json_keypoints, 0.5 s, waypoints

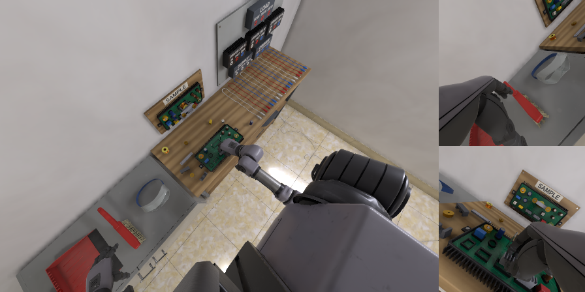R 364 -257 871, 24 10 -97, 97 6 25, 6, tips 15 37 124, 21 58 125, 5 58 125, -12 42 56, -28 39 51. L 345 373 975, 6 7 -100, -98 17 -4, 96, tips 15 12 123, 26 -105 124, 5 -106 125, -16 -106 122, -40 -102 103. Base. Camera 197 -42 1666, 24 -27 -93, -75 -66 0
{"right": {"points": [335.1, -269.2, 986.8, 351.1, -257.6, 867.7, 376.4, -255.9, 874.1], "thumb": [14.6, 36.6, 123.8], "index": [21.4, 57.8, 125.4], "middle": [5.0, 57.6, 125.1], "ring": [-11.7, 41.9, 55.9], "little": [-27.5, 39.2, 51.3]}, "left": {"points": [338.0, 364.6, 1094.0, 287.7, 382.5, 971.9, 401.9, 363.1, 977.1], "thumb": [15.0, 12.0, 123.1], "index": [25.9, -105.4, 124.4], "middle": [5.0, -106.2, 125.3], "ring": [-16.1, -106.4, 121.7], "little": [-39.7, -102.0, 103.2]}, "base": [0.0, 0.0, 0.000]}

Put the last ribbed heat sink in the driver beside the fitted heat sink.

{"right": {"points": [335.5, -270.4, 980.6, 353.8, -256.2, 862.5, 373.2, -255.2, 867.3], "thumb": [17.8, 62.7, 112.7], "index": [20.4, 43.4, 119.5], "middle": [5.0, 45.2, 118.6], "ring": [-11.5, 41.6, 56.6], "little": [-27.2, 38.9, 52.1]}, "base": [0.0, 0.1, 0.000]}
